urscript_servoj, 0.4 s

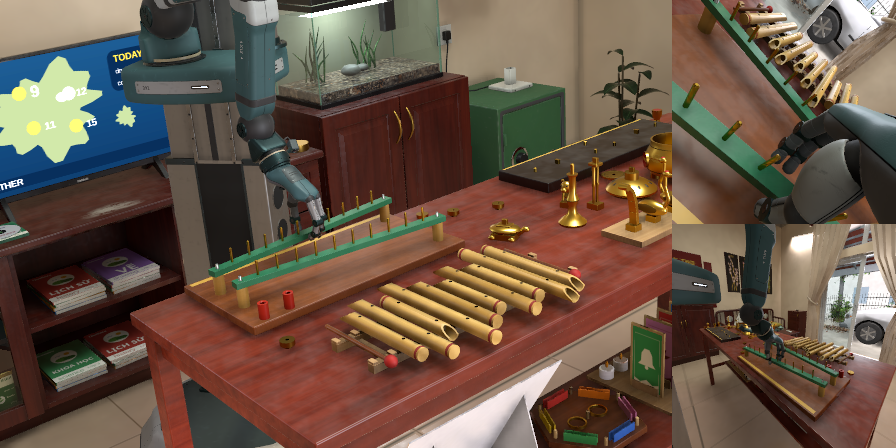R joints -60 60 131 -48 -1, 240 347 857, 0 -1 -100, 48 88 -1, 36, tips 15 21 124, 24 72 125, 6 72 125. Torso joints 801. Base. Camera 1891 1069 1551, -87 -34 -36, -33 94 -10
servoj([-1.0548, 1.0479, 2.2923, -0.8346, -0.0161])
rq_move(158)
set_thumb([0.015, 0.021, 0.124])
set_index([0.024, 0.072, 0.125])
set_middle([0.006, 0.072, 0.125])
set_torso([0.801])
set_base([0.000, 0.000, 0.0000])

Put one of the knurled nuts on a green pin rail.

servoj([-1.0557, 0.9159, 2.3669, -0.7772, -0.0153])
set_middle([0.006, 0.073, 0.125])
set_base([0.000, 0.000, 0.0001])
